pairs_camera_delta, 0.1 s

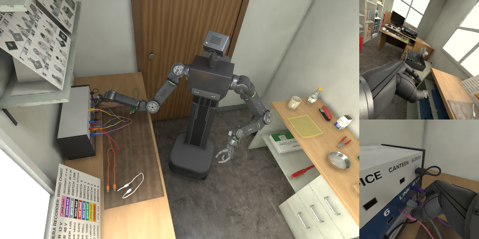R -625 -122 1559, -62 65 44, -37 -74 56, 13, tips 13 22 105, 13 58 105, 6 37 60, -8 33 55, -18 33 50. L 236 238 1243, -89 46 2, -39 -78 48, 13, tips 13 -21 104, 13 -57 105, 5 -36 63, -8 -34 55, -18 -33 50. Base. Camera 1282, 8 -65 -76

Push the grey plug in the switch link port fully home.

R: position x=+9 y=+0 z=+4 rotation rx=-0.5 ry=-1.3 rz=+1.1 grip=+1 thumb thumb_x=+0 thumb_y=+0 thumb_z=+0 index index_x=+0 index_y=+1 index_z=+0 middle middle_x=+0 middle_y=+0 middle_z=+2 ring ring_x=+0 ring_y=+0 ring_z=+0 little little_x=+0 little_y=+0 little_z=+1 | L: position x=+0 y=+0 z=+0 rotation rx=+0.0 ry=-0.1 rz=+0.1 grip=+1 index index_x=+0 index_y=+0 index_z=+0 middle middle_x=+0 middle_y=-1 middle_z=-1 ring ring_x=+0 ring_y=+0 ring_z=+0 little little_x=+0 little_y=+0 little_z=-1 | base forward=+0 left=+0 turn_left=+0.0
